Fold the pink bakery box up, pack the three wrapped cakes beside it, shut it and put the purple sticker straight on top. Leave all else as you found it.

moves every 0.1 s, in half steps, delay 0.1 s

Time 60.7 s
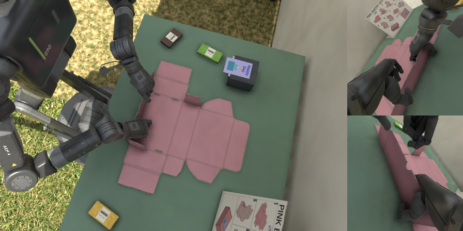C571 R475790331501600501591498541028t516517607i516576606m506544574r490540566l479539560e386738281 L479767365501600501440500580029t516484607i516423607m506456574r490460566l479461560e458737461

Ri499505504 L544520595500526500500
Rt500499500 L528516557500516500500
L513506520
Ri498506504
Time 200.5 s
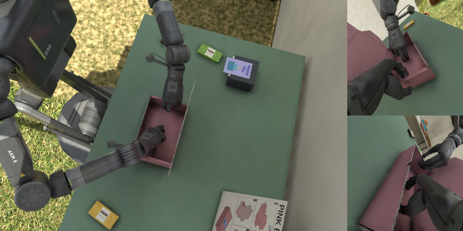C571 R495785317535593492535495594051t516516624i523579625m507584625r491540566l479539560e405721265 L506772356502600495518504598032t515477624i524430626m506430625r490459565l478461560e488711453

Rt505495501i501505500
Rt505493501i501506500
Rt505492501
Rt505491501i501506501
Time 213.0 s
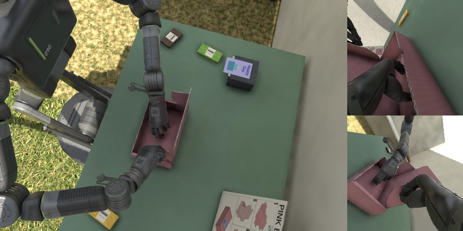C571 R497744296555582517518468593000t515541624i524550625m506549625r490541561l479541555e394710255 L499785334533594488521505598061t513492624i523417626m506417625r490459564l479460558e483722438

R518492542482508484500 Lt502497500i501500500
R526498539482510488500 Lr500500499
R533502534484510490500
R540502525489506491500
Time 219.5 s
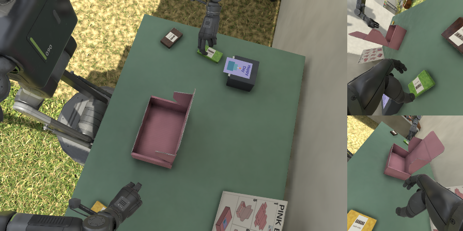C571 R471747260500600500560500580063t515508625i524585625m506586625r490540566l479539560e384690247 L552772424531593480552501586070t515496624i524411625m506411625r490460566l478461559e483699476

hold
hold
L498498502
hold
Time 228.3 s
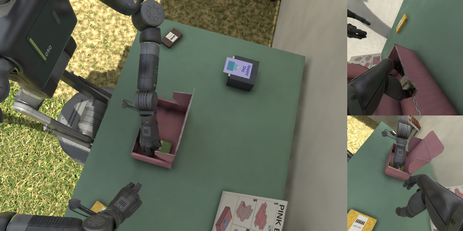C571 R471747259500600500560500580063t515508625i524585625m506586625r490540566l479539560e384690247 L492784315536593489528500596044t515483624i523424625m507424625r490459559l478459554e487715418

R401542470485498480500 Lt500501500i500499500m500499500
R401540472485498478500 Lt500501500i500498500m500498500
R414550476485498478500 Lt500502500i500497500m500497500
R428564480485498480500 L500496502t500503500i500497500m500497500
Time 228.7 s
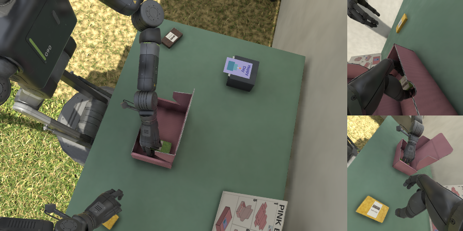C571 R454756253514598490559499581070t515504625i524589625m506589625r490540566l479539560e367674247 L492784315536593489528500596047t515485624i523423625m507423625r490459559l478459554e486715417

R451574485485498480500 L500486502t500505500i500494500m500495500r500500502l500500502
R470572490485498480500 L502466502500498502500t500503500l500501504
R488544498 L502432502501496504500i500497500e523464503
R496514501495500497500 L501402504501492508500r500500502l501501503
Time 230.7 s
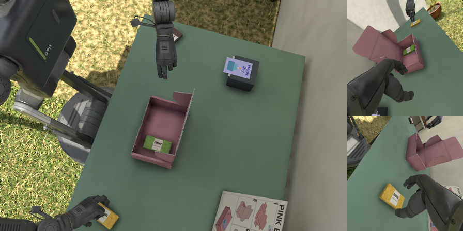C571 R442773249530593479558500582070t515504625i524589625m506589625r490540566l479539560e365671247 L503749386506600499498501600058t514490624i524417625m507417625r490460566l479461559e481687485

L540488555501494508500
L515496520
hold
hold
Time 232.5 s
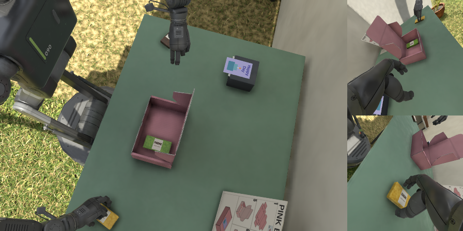C571 R442783249531593479557500582070t515504625i524589625m506589625r490540566l479539560e367680247 L511747398500600500493500600058t514490624i524417625m507417625r490460566l479461559e477684490

R500506502
hold
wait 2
R500500500t500504500i500494500m500495500
hold
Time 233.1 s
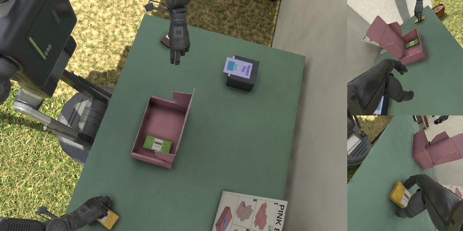C571 R442785249531593479557500582070t515504625i523589625m506589625r490540566l479539560e367682248 L511747398500600500493500600058t514490624i524417625m507417625r490460566l479461559e477684490

Rm500495500
Rt500503500i500494500m500495500
Rt500503500m500495500
Rt500503500i501495500m500495500
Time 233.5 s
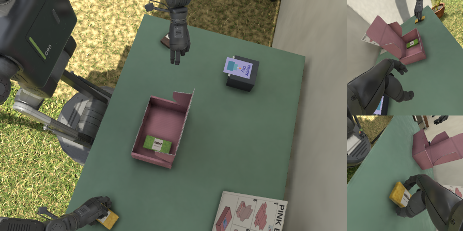C571 R443785249531593479557500582061t515508625i523585625m506583625r490540566l479539560e367682248 L511747398500600500493500600058t514490624i524417625m507417625r490460566l479461559e477684490

Rt500504500i501495500m500495500
Ri501495500m500499500
Rt500499500i500495500m500501500
Ri500495500
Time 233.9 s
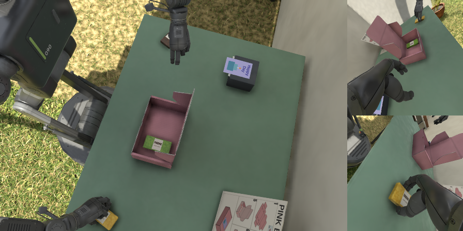C571 R443785249531593479557499582054t515511625i524581625m506579625r490540566l479539560e367682248 L511747398500600500493500600058t514490624i524417625m507417625r490460566l479461559e477684490

hold
Ri500495500
hold
Rt500501500i500499500m500499500
Rt500507500i500498500m500497500r500500498l500500498
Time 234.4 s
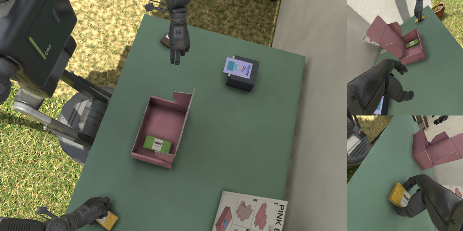C571 R443785249531593479557499582055t515509625i523578625m506580625r490540566l479539560e367682248 L511747398500600500493500600058t514490624i524417625m507417625r490460566l479461559e477684490

Rr500500497
Ri500497500m500497500l501500497
Rm500497499r500500497
R500498500i500496500r500500497l501500497
R500494500t500505499m500497499
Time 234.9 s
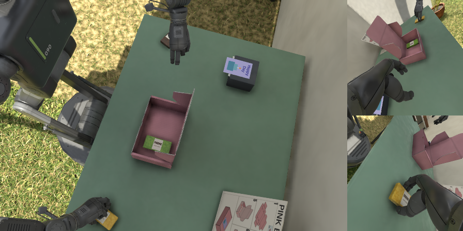C571 R442785249531593479557499582052t515511625i523578625m506578625r490540563l479539557e367681248 L511747398500600500493500600058t514490624i524417625m507417625r490460566l479461559e477684490

R503470506498498500500i500495499r500501498l500501498
R510428517498494498500
R525406537500492498500
R539414563500490500500t500506500i500496500m500497500r499501499l500501499
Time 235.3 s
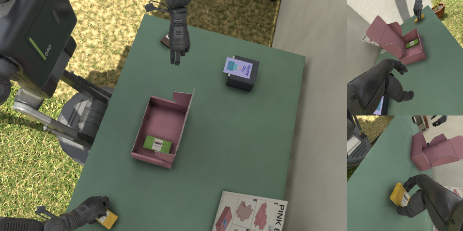C571 R443778250532593479555500583050t515512624i524576625m506576625r491541560l479540554e366676247 L511747398500600500493500600058t514490624i524417625m507417625r490460566l479461559e477684490

R552426582500490502500
R556436585500490502500 L500500502
R559448589500490500500t501506500i499494500m500498500
R560464593500492500500
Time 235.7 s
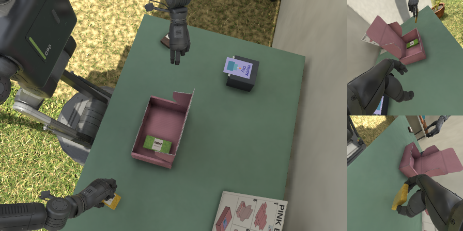C571 R453762266533593481549500587047t515513624i524576625m506574625r490541559l479541553e366672247 L511747398500600500493500600058t514490624i524417625m507417625r490460566l479461559e477684490

R562478596502492500500
R564490598502492500500e557580502
R567496600500490500500
R567498602500490498500
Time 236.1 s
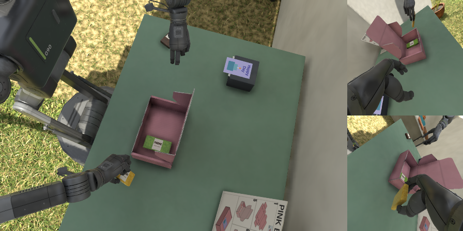C571 R466757286534593484543500590045t515514625i524575626m506572625r490541559l478541553e374686247 L511747398500600500493500600058t514490624i524417625m507417625r490460566l479461559e477684490

R565500602500492500500
R563502602500492500500
R565506602500490500500
R565510602500490498500
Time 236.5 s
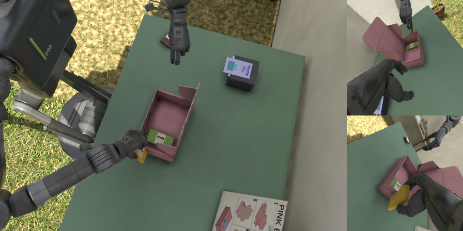C571 R481757308535593486537500593045t515514625i523574626m506572625r490541559l478541553e392704252 L511747398500600500493500600058t514490624i524417625m507417625r490460566l479461559e477684490

R565514602502490498500
R563516600502490500500
R547512578500492500500
R521504537
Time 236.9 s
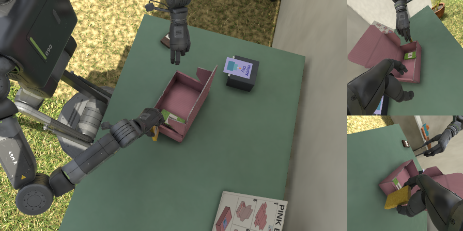C571 R495760330536593489530500596045t515514625i523574626m506572625r490541559l478541553e412717264 L511747398500600500493500600058t514490624i524417625m507417625r490460566l479461559e477684490

hold
hold
Rt501507499i500494499m500498500
hold
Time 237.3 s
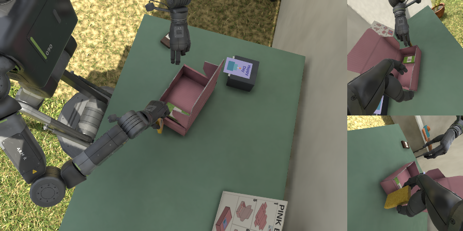C571 R498761335536593489528500596044t515514625i523574626m506572625r490541559l478541553e416719268 L512747399500600500493500600058t514490624i524417625m507417625r490460566l479461559e477684490

hold
R497498496
hold
hold
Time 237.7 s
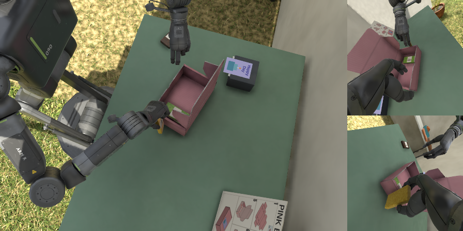C571 R498761335536593489528500596043t516515624i524574626m506570625r490541559l478541553e416719268 L512747399500600500493500600058t514490624i524417625m507417625r490460566l479461559e477684490

hold
R486498470
R476500443
R482504430
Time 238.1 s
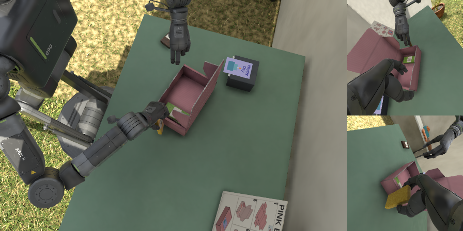C571 R497761332536593489528500596042t516515624i524574626m506570625r490541559l478541553e414718266 L512747399500600500493500600058t514490624i524417625m507417625r490460566l479461559e477684490

R494508432
R511512432
R525514432
R529514433
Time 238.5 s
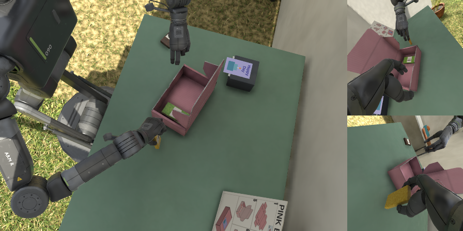C571 R496763317536593489528500596042t516515624i524574626m506570625r490541559l478541553e408714260 L511747398500600500493500600058t514490624i524417625m507417625r490460566l479461559e477684490

R526512440
R515506462
R504500487
hold
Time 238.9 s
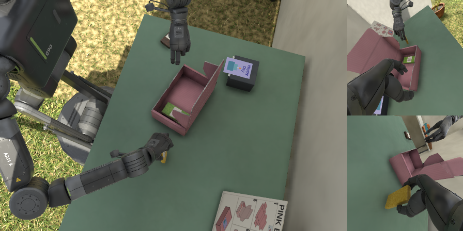C571 R501766305536593489528500596042t516515624i524574626m506570625r490541559l478541553e408713260 L512747398500600500493500600058t514490624i524417625m507417625r490460566l479461559e477684490

hold
hold
hold
hold
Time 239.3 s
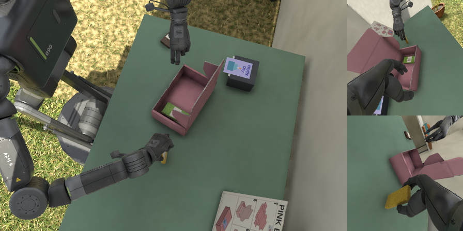C571 R502766305536593489528500596042t516515624i524574626m506570625r490541559l478541553e408713260 L511747399500600500493500600058t514490624i524417625m507417625r490460566l479461559e477684490

R498498502
hold
hold
hold
R486508500
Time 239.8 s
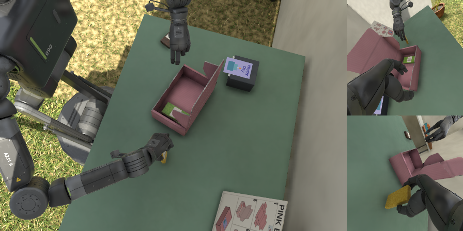C571 R502766305536593489528500596042t516515624i524574626m506570625r490541559l478541553e408713260 L512747399500600500493500600058t514490624i524417625m507417625r490460566l479461559e477684490

R476516499
R468516502
R466512505
R465508507
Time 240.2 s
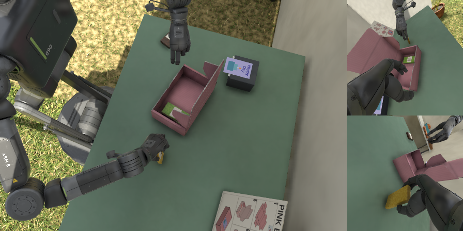C571 R497769306536593489528500596042t515515624i524574626m506570625r490541559l478541553e405713259 L511747398500600500493500600058t514490624i524417625m507417625r490460566l479461559e477684490

R462510505
R462510505
R463510507
R463512507499500494500
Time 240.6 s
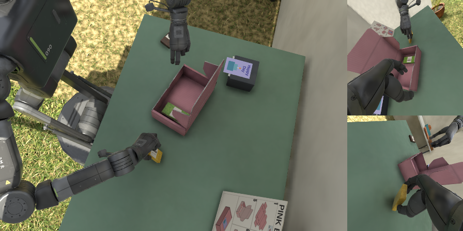C571 R489771307536593489528500596042t515515624i524573626m506570625r490541559l478541553e399713257 L511747398500600500493500600058t514490624i524417625m507417625r490460566l479461559e477684490

R462518505496500488500
R464520505496500484500
R469522506496500484500
R471524506496498482500
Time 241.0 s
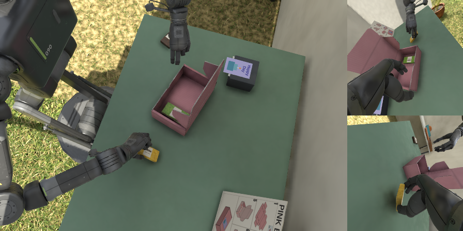C571 R482775308544589487529500596042t515515624i524573626m506570625r490541559l478541553e391712256 L511747398500600500493500600058t514490624i524417625m507417625r490460566l479461559e477684490

R472526504494500483500
R476526503494500485500
R480522505496500486500
R486518502496500488500
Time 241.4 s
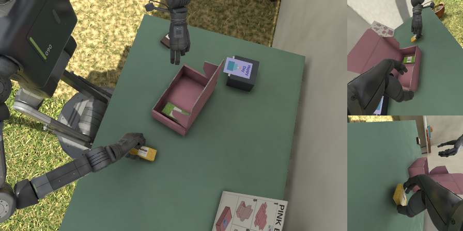C571 R477781309554582484528500596042t515515624i524573626m506570625r490541559l478541553e384713257 L511747399500600500493500600058t514490624i524417625m507417625r490460566l479461559e477684490

R490514501497500490500
R494508501
R498502500500500498500
hold
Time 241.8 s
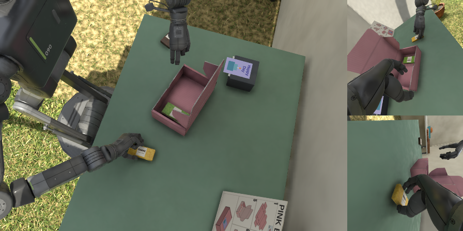C571 R475783309559579482528500596042t515515624i524573626m506570625r490541559l478541553e380715258 L511747399500600500493500600058t514490624i524417625m507417625r490460566l479461559e477684490

hold
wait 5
Rt501503500i499497499
Rt500501500i500499500
Rt500499500i500501500m500501500
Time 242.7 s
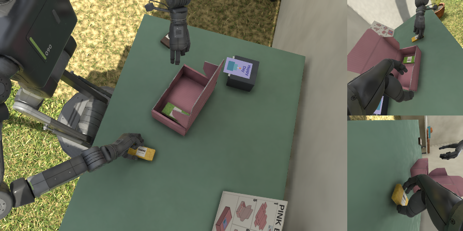C571 R476783309559579482528500596043t516515624i524574626m506570625r490541559l478541553e380715258 L511747399500600500493500600058t514490624i524417625m507417625r490460566l479461559e477684490

Rt500498500i500502500m500502500
Rt500498500i500502500m500503500
Rt500497500i500503500m500504500
Rt500493500i500510500m500512501r500500502l500500502
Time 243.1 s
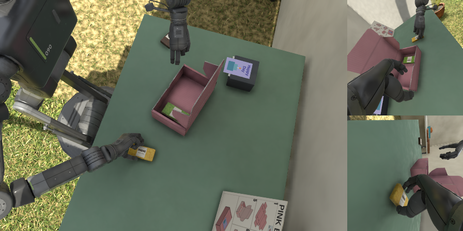C571 R476783309559579482528500596047t515512624i524576626m506572625r490541559l478541553e380715258 L511747399500600500493500600058t514490624i524417625m507417625r490460566l479461559e477684490

Rt500489500i500513500m500516501r500500503l500498503
R500500500t500493500r500500504
Rt500498500l501499503
Rr500500502l501499502
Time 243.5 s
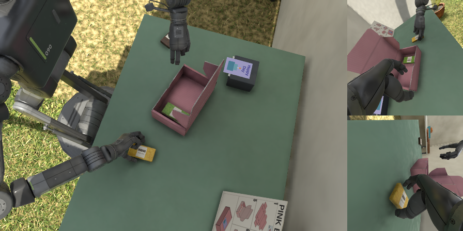C571 R476784309559579482528500596071t515503624i524589626m506588626r490541562l478539556e380715258 L511747399500600500493500600058t514490624i524417625m507417625r490460566l479461559e477684490

Rr500500502l501500502
Rl500500502
Rr500500502
R502498500501498506500r500499501
R506496497504492518500r500499501
R509494495506490525500
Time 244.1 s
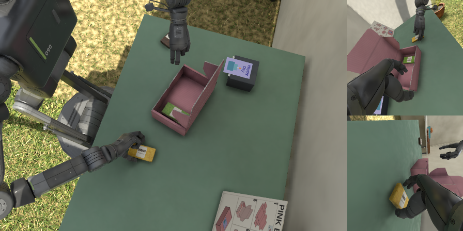C571 R476784310558580483528500596070t515504624i524589626m506589626r490541566l478539560e381715258 L511747399500600500493500600058t514490624i524417625m507417625r490460566l479461559e477684490

R509492495506490529500
R508494497506488529500
R507494495506488529500
R508494497506490529500
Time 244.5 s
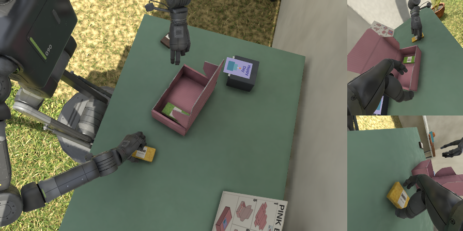C571 R477783309542590490520501598070t515504624i524590626m506589626r490540566l478539560e391711255 L511747398500600500493500600058t514490624i524417625m507417625r490460566l479461559e477684490

R508494497506490529500
R506494499505492522500
R504496499504496512500
hold
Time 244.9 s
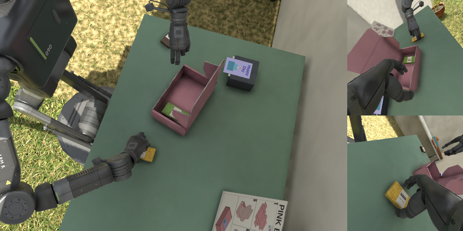C571 R478782308524597497512500599070t515504624i524590626m506589626r490540566l478539560e400711257 L511747398500600500493500600058t514490624i524417625m507417625r490460566l479461559e477684490

hold
hold
R496502499500508498500t500501500i499501500
R496508499500518498500t500506501i499499500m500497500r500500499l501500499e489492493
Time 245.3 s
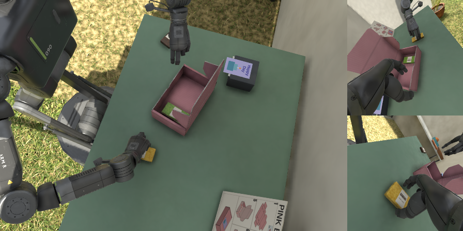C571 R478782308522598498512500599070t515504624i524590626m506589626r490540566l478539560e400711257 L511747398500600500493500600058t514490624i524417625m507417625r490460566l479461559e477684490

R494510497498522500500t500502500i500500499m500499500r500500501l501500500e487494494
R495508497498522500500t500502500i500501500r500500501e488498498
R496506499500514498500t500505500i500499500m500498500r500500498l500501499
R498506500t500499500i500498500m500500499r500500499l500501500
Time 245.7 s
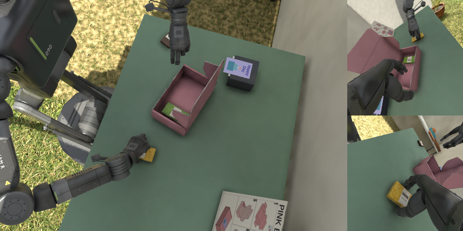C571 R477785308522597494526500597066t515507625i524590625m506587626r490540566l479539560e398711256 L511747399500600500493500600058t514490624i524417625m507417625r490460566l479461559e477684490

R498504500500500500500r500500501
Rm500501500r500500501l500500501
Ri500499500
hold
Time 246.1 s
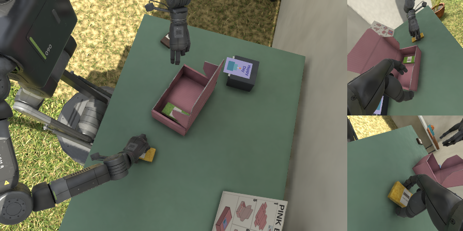C571 R477785308522597494528500596066t515507625i523588625m506587625r490540566l479540560e397711256 L511747399500600500493500600058t514490624i524417625m507417625r490460566l479461559e477684490

Rt500502500i500497500m500497500
Rt500504500i500495500m500495500
Ri500495500m500495500
Rt500504500i500495500m500495500
Rt500504500i500495500m500495500
Ri500495500m500495500
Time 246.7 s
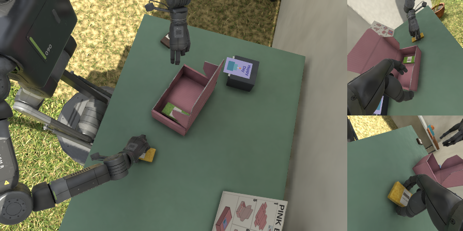C571 R477785308522597494528500596058t515510625i523584625m506582625r490540566l479539560e397711256 L511747399500600500493500600058t514490624i524417625m507417625r490460566l479461559e477684490

Rt500499500i500495500m501500500
Ri500495500m500501500
Ri501495500
hold
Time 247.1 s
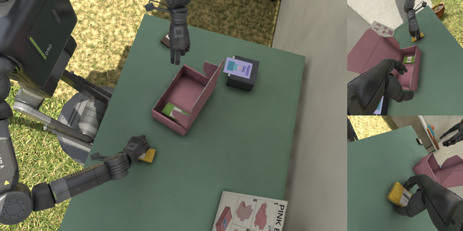C571 R477785308522597494528500596055t515511625i523580625m506581626r490540566l479539560e397711256 L511747399500600500493500600058t514490624i524417625m507417625r490460566l479461559e477684490

Rt500504500i500499500m500498500
Rt500507499i500499500m500496499r500500497l500500498
hold
R500500500t500506500i500497500m500496500r500500497l501500497
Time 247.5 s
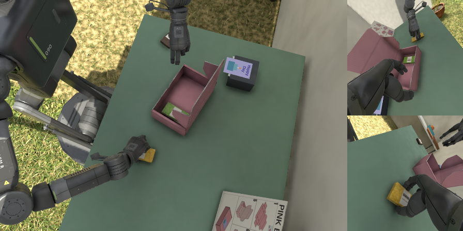C571 R477785308522597494528500596053t515512625i524579625m506580625r490540565l478540559e397711256 L511747399500600500493500600058t514490624i524417625m507417625r490460566l479461559e477684490

Ri500496500m500496500r500500497
Rl501501498
Rt500506500r500501497l500500498
hold
Rt500506499i499496499m500496499l500501498
R500494500
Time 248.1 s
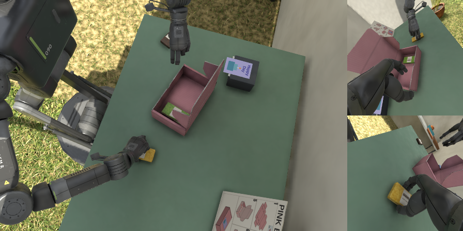C571 R477785308522597494528500596050t516514625i524578625m506578626r490541560l479540555e397711256 L511747399500600500493500600058t514490624i524417625m507417625r490460566l479461559e477684490

R500484500i500495499r500501499
R502462500500500500500
R502450500
R500462500
